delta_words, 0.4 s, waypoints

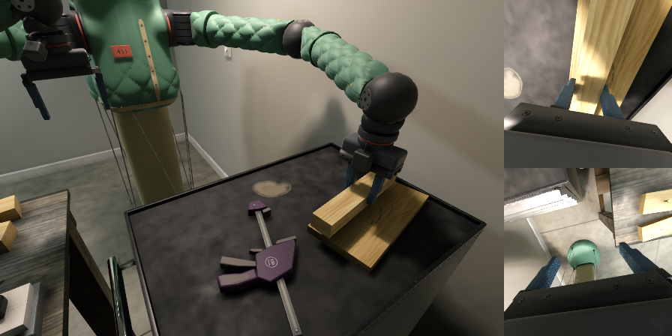R -404 194 555, 0 100 0, -86 0 -52, 110. L 236 346 432, -1 100 0, 65 0 -76, 45. Camera 412, 0 54 84, 100 1 0

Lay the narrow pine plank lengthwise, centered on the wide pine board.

R right 0 tipaway 0 L right 45 near 6 ccw 1 close 10
